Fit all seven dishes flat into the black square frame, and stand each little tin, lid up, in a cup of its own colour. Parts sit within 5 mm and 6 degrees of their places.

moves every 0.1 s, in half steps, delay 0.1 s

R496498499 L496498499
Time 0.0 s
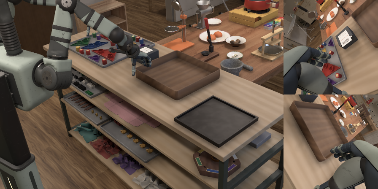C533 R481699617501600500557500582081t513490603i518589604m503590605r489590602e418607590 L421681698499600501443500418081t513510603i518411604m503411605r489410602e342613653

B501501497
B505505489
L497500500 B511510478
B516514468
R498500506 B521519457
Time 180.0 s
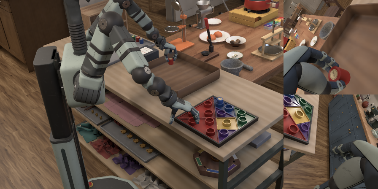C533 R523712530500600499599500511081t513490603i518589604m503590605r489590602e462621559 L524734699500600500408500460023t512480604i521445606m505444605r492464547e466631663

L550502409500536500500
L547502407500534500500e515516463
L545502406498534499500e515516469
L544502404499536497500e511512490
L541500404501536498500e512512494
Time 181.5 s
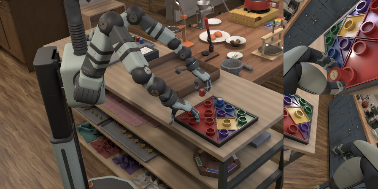C533 R523712530500600499599500511081t513490603i518589604m503590605r489590602e462620559 L555739617500600501416499554024t512481605i520445606m506444605r492464547e480649651

L515516412498526499500e526558479
L510522432499520497500e522556482
L505528458499514497500e521550492
L501530485500506500500
L499520497
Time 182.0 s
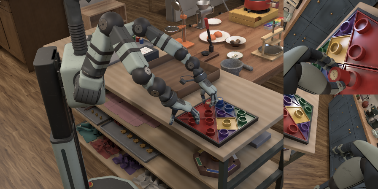C533 R523712530500600499599500511081t513490603i518589604m503590605r489590602e461621559 L558746601500600500426500567024t512481605i520445606m506444605r492464547e485662647

hold
hold
hold
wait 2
L497498505
hold
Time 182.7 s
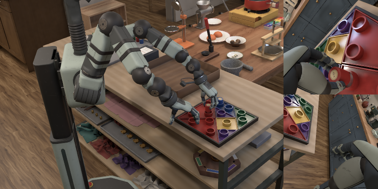C533 R523712530500600499599500511081t513490603i518589604m503590605r489590602e461621559 L558747601500600500426499567024t512481605i520445606m506444605r492464547e485663647

hold
L496498503
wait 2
L499502502
L499508502499500502500
L499510502498500504500
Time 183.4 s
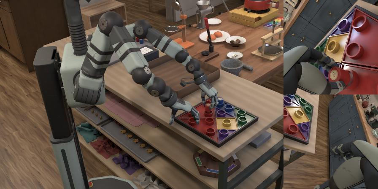C533 R523712530500600499599500511081t513490603i518589604m503590605r489590602e461621559 L558748601499600500426499567024t512481605i520445606m506444605r492464547e486664647

L499510502
L499510502
L497510501
L497510501
L496510503
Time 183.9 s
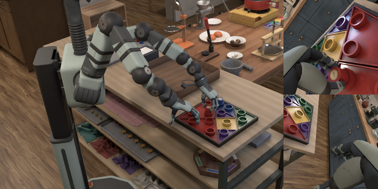C533 R523712530500600499599500511081t513490603i518589604m503590605r489590602e461621559 L559752601498600500426499567024t512481605i520445606m506444605r492464547e487666647

L496510503
L496506503t503488498
L497502501
Lt503487497i499509497m500504498
Lt503485496m499505498
Lt503484496i499510497
Lt501492499i499505499m500503500
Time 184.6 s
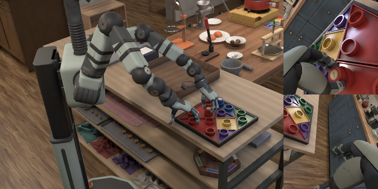C533 R523712530500600499599500511081t513490603i518589604m503590605r489590602e462621559 L559753601498600500426499567026t512483605i520444606m506444605r492464547e487667647

L497500501t500501500i499500500m501500500
L497498501i499499500m501499500
Lt500501500m500499500
L496496503i500499500m500499500
L496494503t500501500i500499500m500498500
L497486501t500505500i500495500m500495500
L497474501t501507499i500490499m500492500r500501504
L492466516500496500500t501509499i500488499m500489500
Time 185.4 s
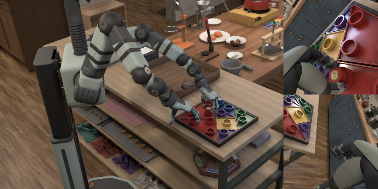C533 R523712530500600499599500511081t513490603i518589604m503590605r489590602e461621559 L559750601498600500426499567035t512487605i520439606m506438605r492464548e486665647

L487464540500490500500t501506500r500501504
L481468567498484499500t500503500i500495500r500501505
L475476590500478500500
L471484603500474500500r500501503
L469486607500472500500
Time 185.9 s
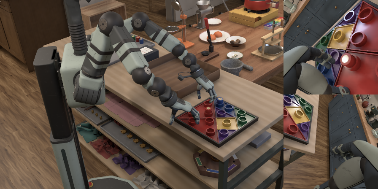C533 R523712530500600499599500511081t513490603i518589604m503590605r489590602e461621559 L554743620499600499416499554050t513492604i520430605m506430605r492466554e482651657

L470484605500472500500r500500501
L471484602500474500500
L471486606500474500500
L471490606500474500500
L472494604502472501500t500499500
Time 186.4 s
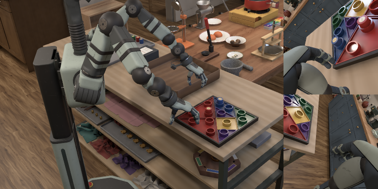C533 R523712530500600499599500511081t513490603i518589604m503590605r489590602e461621559 L547739646499600499405500533050t512492604i520430605m506430605r492466555e474641671

L472494604502472501500
L471494603500474500500
L471496603500474500500
L472496604500472500500e476496551
L472496604500472500500
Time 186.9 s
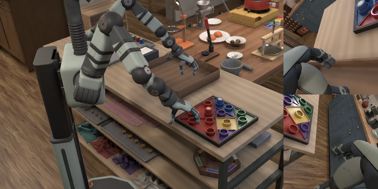C533 R523712530500600499599500511081t513490603i518589604m503590605r489590602e462621559 L540738678500600499400500504049t513492604i520430605m506430605r492466555e467637684

L471496606502474501500
L471496606502474501500
L471496603500472500500
L471494602500472500500
L472494604500472500500
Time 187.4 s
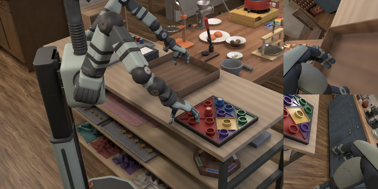C533 R523712530500600499599500511081t513490603i518589604m503590605r489590602e462621559 L532737707500600499402500478049t513492604i520430605m506430605r492466555e460637696

L472496604500472500500
L471496606502472501500
L471496603502474501500
L471494602500474500500
L471494602500472500500
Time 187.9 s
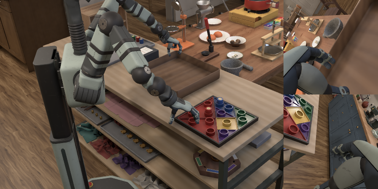C533 R523712531500600499599500511081t513490603i518589604m503590605r489590602e462621559 L525736735500600499411499454049t513492604i520430605m506430605r492466555e454640705

L472494604502472501500
L472496604502472501500
L471498602501472498500
L471500602501472498500
L472512600502474501500
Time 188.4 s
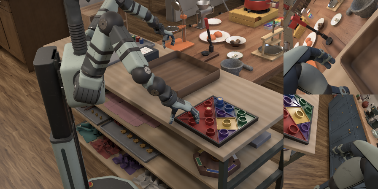C533 R523712531500600499599500511081t513490603i518589604m503590605r489590602e462621559 L518736764500600499426500433049t513492604i520430605m506430605r492466555e452647713

L472532595502476501500
L476542584501478498500
L477540576501480498500
L481532558502484501500
L487524536502488501500
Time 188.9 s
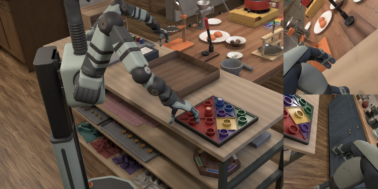C533 R523712531500600499599500511081t513490603i518589604m503590605r489590602e462621559 L513745785500600499440500420049t513492604i520430605m506430605r492466555e455662720

L493516519
L497504507501498498500
hold
L497498496
hold
